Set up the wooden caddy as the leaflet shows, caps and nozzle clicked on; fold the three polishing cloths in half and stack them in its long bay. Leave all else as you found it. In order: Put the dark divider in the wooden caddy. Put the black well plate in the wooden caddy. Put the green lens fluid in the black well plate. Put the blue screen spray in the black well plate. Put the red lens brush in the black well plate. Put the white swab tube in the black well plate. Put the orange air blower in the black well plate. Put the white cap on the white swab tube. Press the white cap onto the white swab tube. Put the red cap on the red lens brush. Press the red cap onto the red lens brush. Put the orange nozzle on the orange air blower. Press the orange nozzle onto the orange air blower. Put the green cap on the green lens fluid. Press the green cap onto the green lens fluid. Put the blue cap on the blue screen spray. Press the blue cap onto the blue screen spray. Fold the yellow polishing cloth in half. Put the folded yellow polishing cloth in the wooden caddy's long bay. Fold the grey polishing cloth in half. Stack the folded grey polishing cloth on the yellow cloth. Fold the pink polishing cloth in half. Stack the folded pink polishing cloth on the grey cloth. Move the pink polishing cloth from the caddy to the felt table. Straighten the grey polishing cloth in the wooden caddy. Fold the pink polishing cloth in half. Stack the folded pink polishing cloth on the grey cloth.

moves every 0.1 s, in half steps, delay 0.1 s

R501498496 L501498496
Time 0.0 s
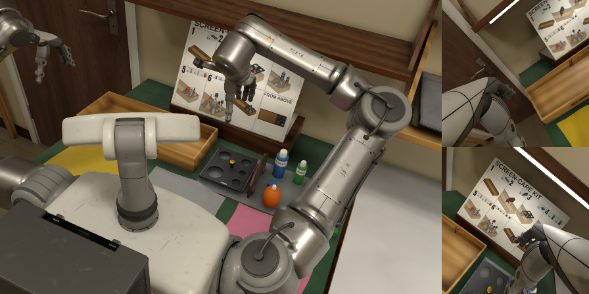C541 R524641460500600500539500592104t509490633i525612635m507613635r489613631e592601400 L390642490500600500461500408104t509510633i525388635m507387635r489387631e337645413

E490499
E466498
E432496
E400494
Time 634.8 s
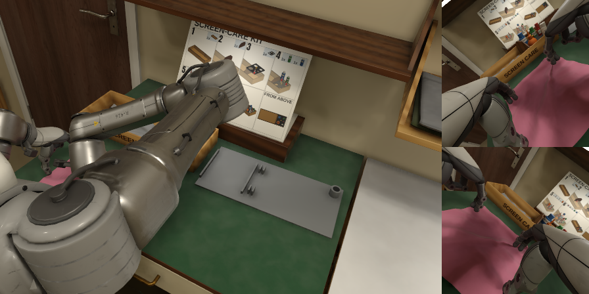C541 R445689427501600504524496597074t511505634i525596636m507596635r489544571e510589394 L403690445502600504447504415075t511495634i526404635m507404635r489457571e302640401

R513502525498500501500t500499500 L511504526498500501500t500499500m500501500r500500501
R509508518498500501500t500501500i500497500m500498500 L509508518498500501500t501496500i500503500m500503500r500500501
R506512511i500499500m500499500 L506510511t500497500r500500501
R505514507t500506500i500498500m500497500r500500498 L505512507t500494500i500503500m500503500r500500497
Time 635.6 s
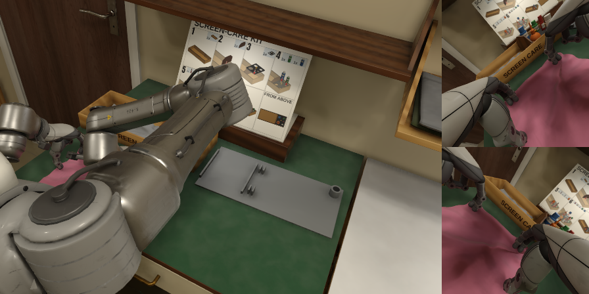C541 R448694433501600501523499597067t512509634i525593636m507592635r489543571e510592393 L405694451501600501447502415065t512490634i526408635m507408635r489457571e306642403

R501508497m500501500 L499506498
R501504497t500498500r500500501 L501504497
hold
hold
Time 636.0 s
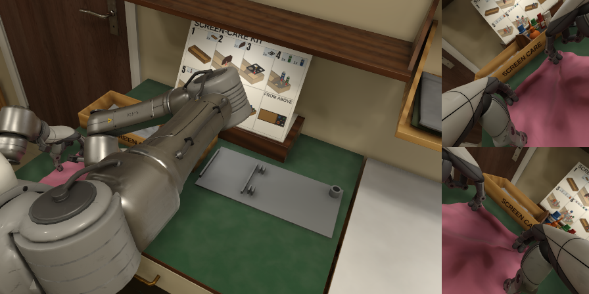C541 R448695433501600501524499597065t512510634i525591636m507591635r489543572e510593393 L405695451501600501447502415066t512490634i526408635m507408635r489457572e306642403

hold
Rt500502500m500500501 Lt500499500i500501500m500501500
R500502500t500507500i500497500m500497500r500500498 L502500499t500494500i500503500m500503500r500500498
Rt500508500r500500497 L502500499500500500500t500492500i500504500m500504500r500500497
R503502501t500508500i500497500m500497500r500500497 L503500501t500492500r500500497
Rt500508500i500497500m500496500r500500497 Lt500492500i500504500m500504500r500500497
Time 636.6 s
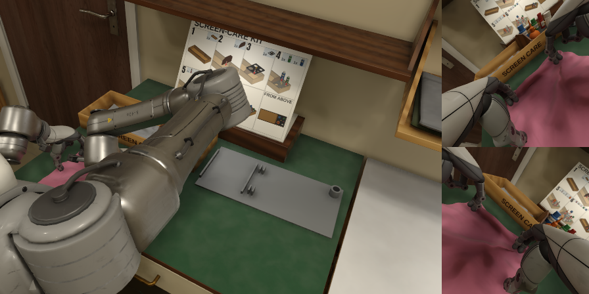C541 R448695434501600501523499597061t512513634i525589636m507589635r489543569e510593393 L405695451501600501447501415059t512487634i526411635m507411635r489456569e306642403

R503502501i500497500r500500497 L503500501t500493500i500504500m500504500r500500497
R503502501t500507499i500497500m500496500r500500497 L503500501t500493500i500504500m500504500r500500497
R503502501t500507499i500497500r500500497 L503502501t500493499i500504499m500504499r500500497
R503502501t500507499i500497500m500496500r500501497 L503502501t500493499i500503500m500504499r500499497
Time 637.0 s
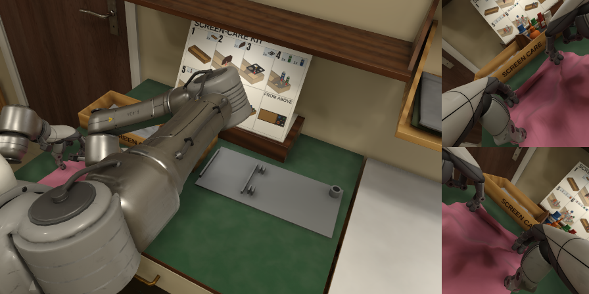C541 R448695434500600501523499597053t513517634i525586636m507586635r489543565e510593393 L405695452501600501447501415051t513483634i526416635m507415635r489456566e307642403

R503502501t500506500i500496500m500496500 Lt500493499i500503500
Rt500505500m500496500r500501498 L503500501t500493499i500503500m500503500r500499498
R502502499t500505500i500496500m500496500r500501499 L503500501t500494499m500503500r500499498
R503502501t500506499i500496499m500496499r500501499 L503500501t500495500i500503500
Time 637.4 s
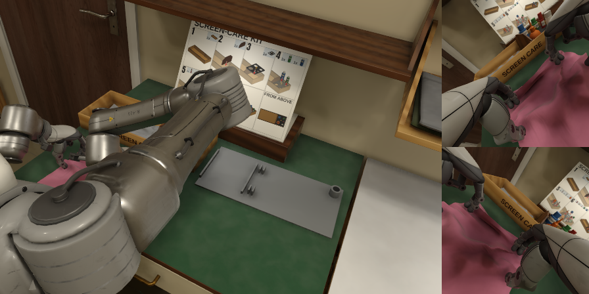C541 R448695435500600501523499597046t514521634i525583636m507583635r489544563e510593393 L406695452501600501447501415043t514478634i526419635m507419634r489455563e307642403

Rt500506499 L503500501t500495500i500503500m500503500
R503502501t500506500i500497500m500497500 Lt500496500
Rt500505499i500498500 L501500502t500495499i500503500m500503500
R503500503t500505499i500498500m500498500 Lt500495499i500503500
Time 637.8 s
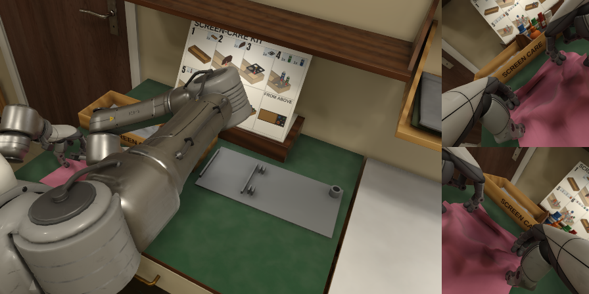C541 R448695435500600501523499597039t514524634i525579635m507579634r489545562e510593393 L406695452501600501447501415036t514475634i526423635m507423634r489455562e307642404

Rt500506499i500497500m500497500 L503500503t500495500m500502500
R503500501t500504500 Lt500496500i499502500m500502500
Rt500503500 Lt500496500i499502500m500502500
R502500499t500503500i500498500m500498500 L501500502t500496499i500502500m500503500
